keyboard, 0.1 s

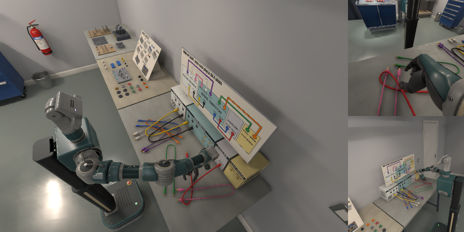R 102 1016 357, -8 85 -51, -98 4 21, 21, tips 15 22 124, 15 72 126, 7 44 74, -10 40 66, -22 39 59. Base. Camera 1979, 0 76 65, 100 -1 0

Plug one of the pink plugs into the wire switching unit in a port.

> a5 f1 s3 e5 j1
